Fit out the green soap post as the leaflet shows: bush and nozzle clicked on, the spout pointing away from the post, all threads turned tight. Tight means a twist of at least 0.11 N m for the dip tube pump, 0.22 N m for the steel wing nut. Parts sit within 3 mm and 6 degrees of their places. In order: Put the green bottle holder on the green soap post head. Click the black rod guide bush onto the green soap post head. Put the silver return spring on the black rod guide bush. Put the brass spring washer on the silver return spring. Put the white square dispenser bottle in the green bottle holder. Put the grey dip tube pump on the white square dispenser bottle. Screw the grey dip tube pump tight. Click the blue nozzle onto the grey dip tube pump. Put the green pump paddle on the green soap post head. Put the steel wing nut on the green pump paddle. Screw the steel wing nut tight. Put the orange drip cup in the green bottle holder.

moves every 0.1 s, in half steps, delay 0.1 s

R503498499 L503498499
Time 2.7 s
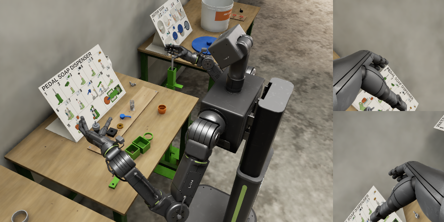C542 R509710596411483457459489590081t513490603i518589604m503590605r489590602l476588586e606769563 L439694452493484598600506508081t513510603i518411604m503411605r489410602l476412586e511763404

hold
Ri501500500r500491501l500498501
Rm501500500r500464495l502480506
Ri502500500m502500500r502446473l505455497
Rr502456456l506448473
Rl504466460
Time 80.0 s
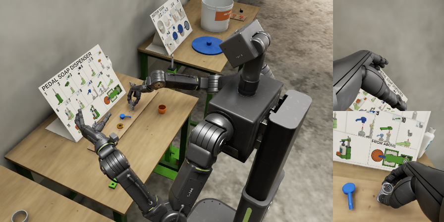C542 R461756549469590469429500571017t513523604i520552605m505553605r492534552l483533547e566731556 L441678442505484599600506496081t513510603i518411604m503411605r489410602l476412586e508747387

R503414499499502502500m500496498r500500498l500500498
R503400499500506504500e483462518
R506386501502508505500e484440532
R508374507502510508500i499496499r500501498l500501499e487416548
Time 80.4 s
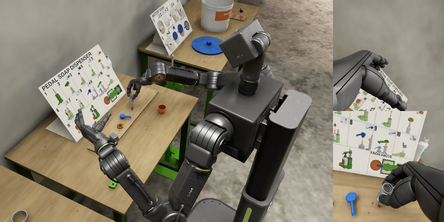C542 R461743549468590469430499572017t513523604i520552605m505553605r492534550l482533545e564727558 L441678442505484599600506496081t513510603i518411604m503411605r489410602l476412586e508747387

R518374521501510507500e502396563
R531384547501510507500t501510498i499495499m500496499l500501499e525388571
R548408575502512505500t501511497m500495498r500501499l500501499e551394572
R561434600501516503500t501512497i499494498m500494498e570404567
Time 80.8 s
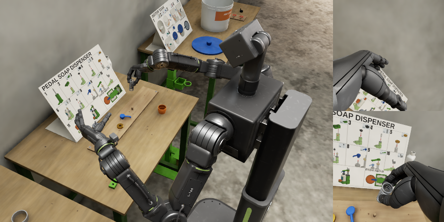C542 R463724552462589473435496576017t513523604i520552605m505553605r492535548l482534544e564713567 L441678442505484599600506496081t513510603i518411604m503411605r489410602l476412586e508747387

R569460614500518500500l500501499e580432554
R573480620500518500500r499501499e587458541
R574492621500516500500t501510497m500495498
R574496621501514498500t501508498i499496499m500496498
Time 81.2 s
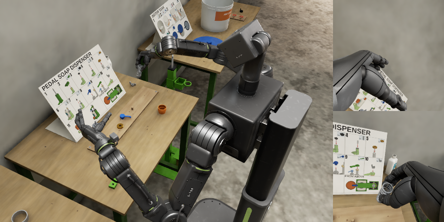C542 R473715569459588477442494581017t513523604i520552605m505553605r492536547l482535543e576700577 L442678442505484599600506496081t513510603i518411604m503411605r489410602l476412586e508747387

R574498621501514498500
R574498621501514498500t501509498
R574498621502514501500t500511497i499495498m500495498
R573498623503514499500t500512497i499494498
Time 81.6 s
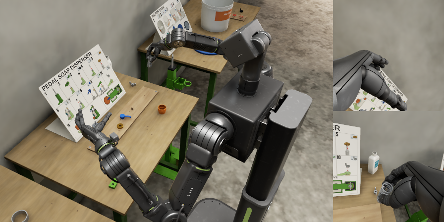C542 R484715589458588480449495586017t513523604i520552606m505553605r491536547l481535543e589698580 L442678442505484599600506496081t513510603i518411604m503411605r489410602l476412586e508747387

R572500622501514498500t500511497
R572498622501514498500t501512497
R573498620501514498500m499494498
R573498620502516501500
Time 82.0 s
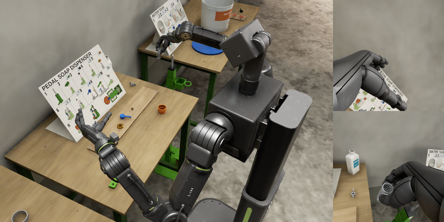C542 R496715610457589484455494589017t513523604i520552605m505553605r491536547l481535543e598697581 L442678442505484599600506496081t513510603i518411604m503411605r489410602l476412586e508747387

R574502619501518498500
R574506621501516498500
R565524605496514495500
R548546579492510493500
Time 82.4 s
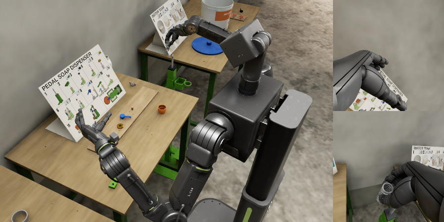C542 R508716629456589488463495593016t513523604i520552605m504553605r491536547l481535543e603696581 L442678442505484599600506496081t513510603i518411604m503411605r489410602l476412586e508747387

R530558549490508492500
R514558524
R505542507
R503524499t501510497m501495498
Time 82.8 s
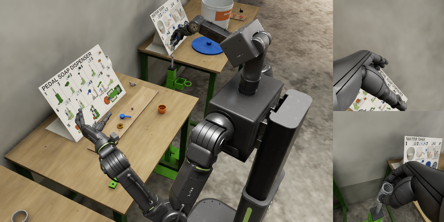C542 R514724640459590485467500594016t513523604i520552605m504553605r491536547l481535543e601697581 L442678442505484599600506496081t513510603i518411604m503411605r489410602l476412586e508747387

Rt501508498i500496499m501496499
hold
R501498498
Rt500509498
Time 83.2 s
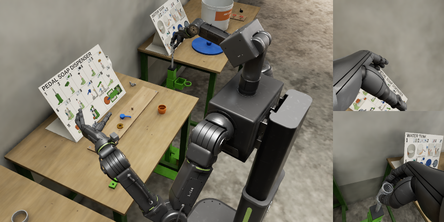C542 R514727640459590485468501595017t513523604i520552605m505553605r491536547l481535543e601699581 L442678442505484599600506496081t513510603i518411604m503411605r489410602l476412586e508747387

hold
R501500498502500497500
R499500497502500492500
R498502499504500489500
